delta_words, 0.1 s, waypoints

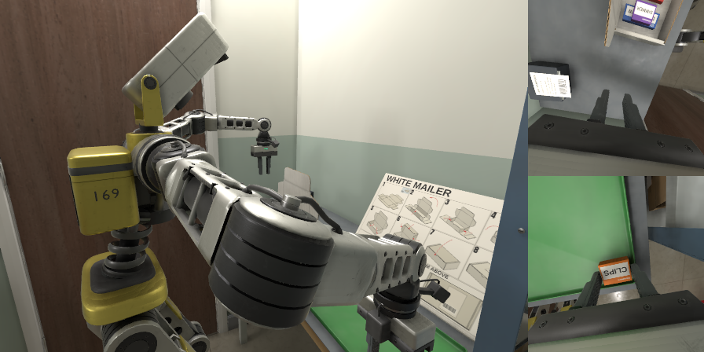R 211 426 364, 0 100 -1, 42 -1 -91, 53. L -1 243 1140, 1 100 0, -93 1 -37, 25. Base. Camera 455, 0 23 97, 100 1 0

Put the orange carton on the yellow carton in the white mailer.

R right 0 tipaway 0 close 10 L right 0 ccw 1 B500500500
